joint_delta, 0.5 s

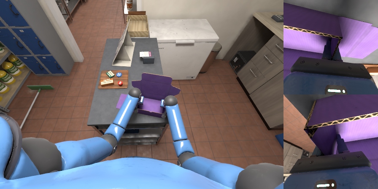R joints -13 6 91 -7 -77 20, 543 -134 27, 37 -4 -93, 11 99 0, 39. L joints -17 13 83 -3 -81 11, 551 82 21, 26 -3 -97, 10 99 0, 7. Torso joints 804. Base. Camera 96 7 837, 55 6 -83, 10 -99 0

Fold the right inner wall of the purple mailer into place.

R501501494497505499493 L502502482502513498494 T499 B500500500
